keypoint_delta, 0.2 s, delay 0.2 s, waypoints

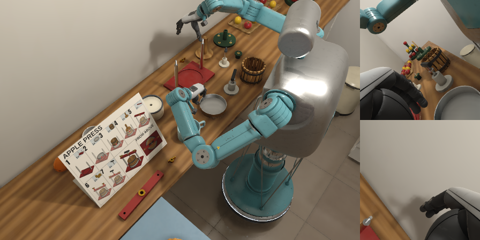R 30 877 1152, 0 100 0, -87 0 49, 96, tips 15 -12 123, 21 106 124, 4 106 125. L 81 1085 940, 21 94 27, -56 34 -75, 29, tips 15 -25 125, 21 -69 126, 4 -69 125. Base. Camera 1221, -1 80 60, 100 2 0

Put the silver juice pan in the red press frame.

R500500500 L500550522521495503532494477t500499500i500500500m500500500
